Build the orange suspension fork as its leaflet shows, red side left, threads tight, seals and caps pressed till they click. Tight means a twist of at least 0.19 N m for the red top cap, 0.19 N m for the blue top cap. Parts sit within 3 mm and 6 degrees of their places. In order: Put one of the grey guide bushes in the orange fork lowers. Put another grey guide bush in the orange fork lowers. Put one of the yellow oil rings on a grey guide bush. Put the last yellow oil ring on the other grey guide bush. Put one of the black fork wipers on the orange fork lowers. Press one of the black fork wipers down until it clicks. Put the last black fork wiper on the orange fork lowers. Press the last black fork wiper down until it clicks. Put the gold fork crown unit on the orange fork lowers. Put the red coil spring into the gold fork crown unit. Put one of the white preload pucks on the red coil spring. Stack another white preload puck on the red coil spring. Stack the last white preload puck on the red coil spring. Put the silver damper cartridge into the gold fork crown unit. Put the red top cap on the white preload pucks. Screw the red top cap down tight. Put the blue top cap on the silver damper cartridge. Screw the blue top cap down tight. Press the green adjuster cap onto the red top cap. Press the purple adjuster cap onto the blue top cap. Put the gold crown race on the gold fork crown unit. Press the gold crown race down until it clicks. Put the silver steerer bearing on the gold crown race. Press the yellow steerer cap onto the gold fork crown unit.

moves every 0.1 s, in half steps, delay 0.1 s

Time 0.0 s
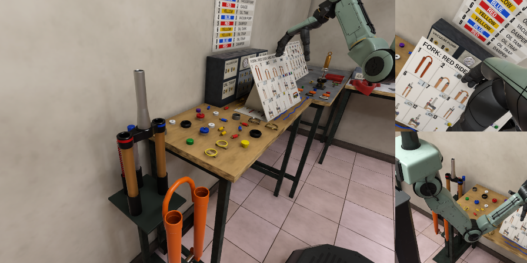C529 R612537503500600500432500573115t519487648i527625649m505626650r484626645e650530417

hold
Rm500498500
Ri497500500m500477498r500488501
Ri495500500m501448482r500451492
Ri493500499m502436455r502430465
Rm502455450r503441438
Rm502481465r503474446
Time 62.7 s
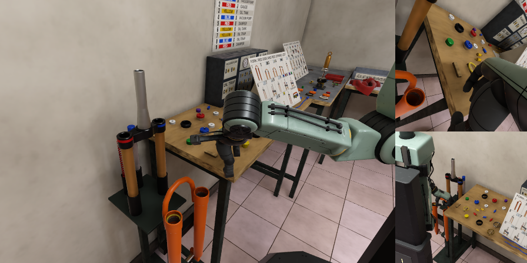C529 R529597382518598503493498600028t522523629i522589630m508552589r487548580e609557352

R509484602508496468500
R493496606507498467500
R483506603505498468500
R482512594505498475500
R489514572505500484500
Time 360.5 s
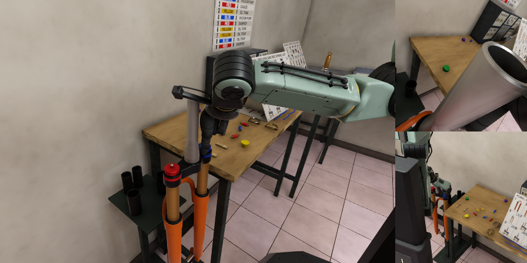C529 R511581377486599502515500599018t519530648i520581650m508554576r487551567e604531351

R500500500499478498500t500499500i500501500
R500500500500450500500
R501500502500432500500t500499500i500500499
R502500504500432500500
R499500503499438503500t500497500i500502500
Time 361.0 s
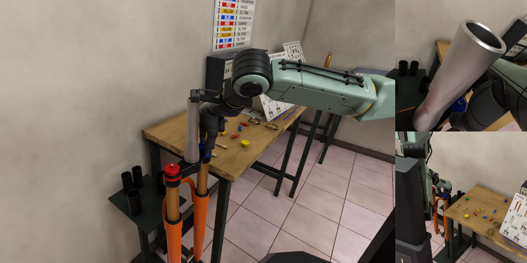C529 R511581377488599496476500597021t519529649i520584650m508554576r487551567e614531352

R498500501499444503500
R500500500501446502500
R500500500501448502500t500500499m500499504r500499504
R501502502498452501500t500501500m500500507r500499506
R501500502498452501500m500500507r500499506
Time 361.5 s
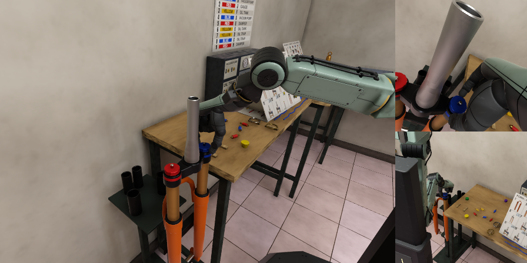C529 R511581377491599490427501568024t519526648i520586650m508554580r487550571e625530349

R499500503500452500500m500500507r500499506
R498500501500454500500m500500503r500498505
R498500501499454503500m500500502r500499504
R498500501499452503500m499499503
R498500501500452500500r500500502
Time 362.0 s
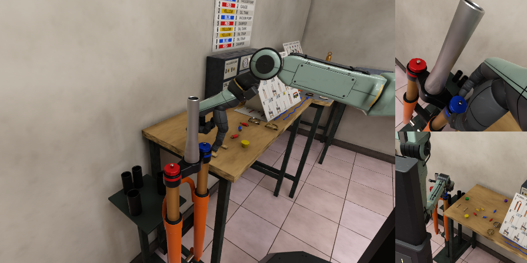C529 R510581378496599487404500528024t519527649i520586650m508553586r487549578e622530347

R498500501500452500500
R498498501500446500500m500500502
R498500501499440498500
R498500501499438498500
R498500501499448498500
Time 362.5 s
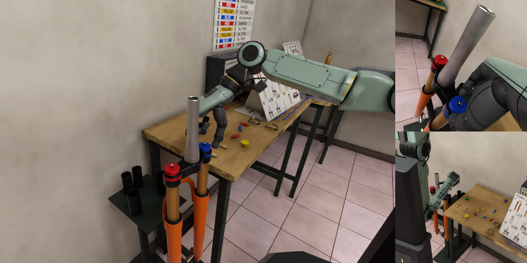C529 R510581378503599487403500475023t519527649i520586650m508552590r487548579e610531352

R498500501499474498500
hold
R502498499500500500500
hold
hold
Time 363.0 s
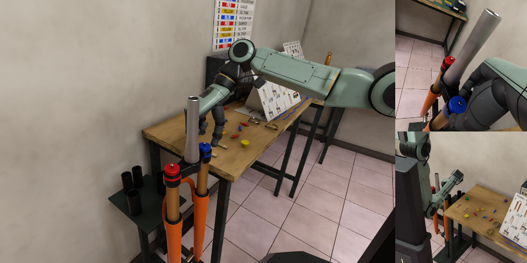C529 R510580378505599487407500464023t519527649i520586650m508552590r487548579e606531355

R498502501500502500500t500503500i500496500
R498502501500504500500t500505500i500494500
R500500500500512500500
R502498499500522500500t501505499i501494499
R504500498500538500500t502517496i503483495m500500497r500500497
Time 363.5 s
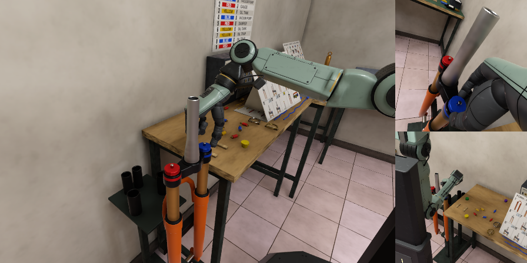C529 R510581378504599487404500473019t519530649i520583651m508552590r487548579e609531353

R502500499500554500500t503527492i504472491m500500496r500500496
R502500499500560500500i504473491
R504500498501558502500t504528491i504472491m500500496r500500497
R504500498501552502500i504473491m500500496r500500497
R502500499500548500500t504526493i504474492m500500496r500500497
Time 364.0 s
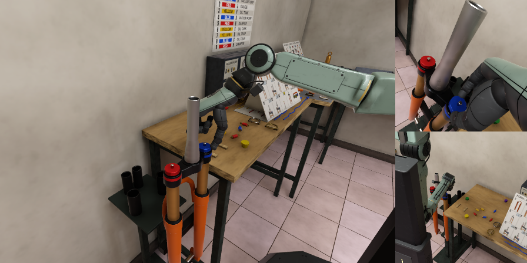C529 R511581378497599486403500525016t518531648i520581650m508553583r487548574e621530347

R500500500502548499500t504524493i504475492m500500496r500501497
R502500499502548499500t504522494i504477493m500500496r500501497
R504500498501548502500t504520495i503480494m500500496r500501497
R502500499501548502500t504519495i503481495m500500497r500501497
R501500497500548500500t503518495i502482495m500501498
